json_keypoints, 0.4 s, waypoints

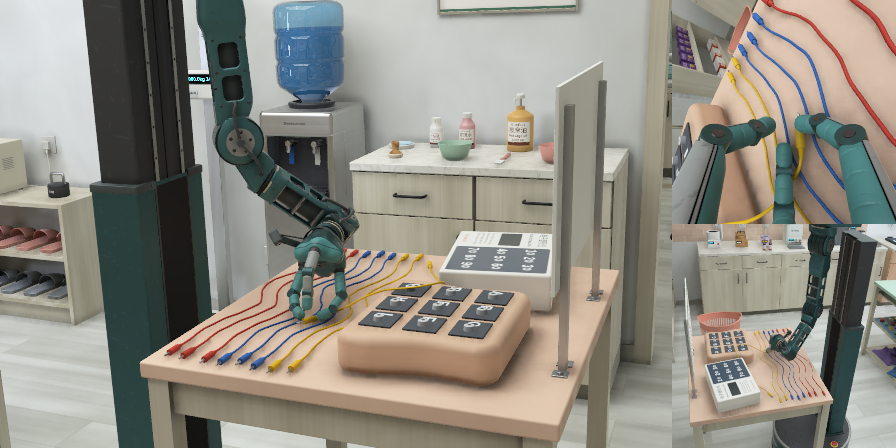R 273 -108 28, 12 -76 -64, -10 63 -77, 26, tips 0 -19 152, 19 11 153, -19 11 153. Base. Camera 911 -1449 552, -39 89 -24, 92 39 -4
{"arm": {"points": [259.6, -16.9, 105.1, 275.7, -122.4, 45.7, 271.2, -93.5, 10.7], "thumb": [0.0, -18.9, 152.3], "index": [18.9, 10.9, 153.3], "middle": [-19.5, 11.2, 153.1]}, "base": [0.0, 0.0, 0.000]}

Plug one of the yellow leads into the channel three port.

{"arm": {"points": [259.9, -16.6, 105.1, 275.7, -121.1, 44.4, 271.6, -94.5, 12.1], "thumb": [0.0, -19.0, 152.3], "index": [16.7, 10.2, 153.1], "middle": [-16.4, 9.2, 152.0]}}
